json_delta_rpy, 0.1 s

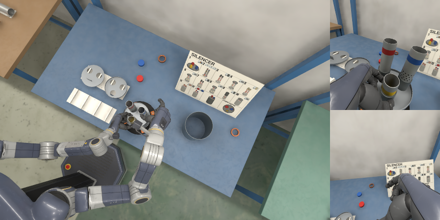R 559 -331 422, 22 61 -76, 94 -34 0, 58, tips 15 -3 124, 15 96 126, 6 44 74, -10 40 66, -21 39 60. L 487 -229 158, 45 -54 -71, -77 -64 0, 23, tips 15 -20 124, 15 -71 125, 7 -45 63, -10 -43 56, -22 -41 51. Base. Camera 440 -451 1260, 16 8 -98, 47 -88 1

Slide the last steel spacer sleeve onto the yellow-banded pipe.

{"left": {"position": {"x": -0.2, "y": -0.5, "z": -0.4}, "grip": 0.08, "thumb": {"thumb_x": -0.6, "thumb_y": 7.5, "thumb_z": 2.2}, "index": {"index_x": -0.5, "index_y": -8.0, "index_z": 3.2}}}
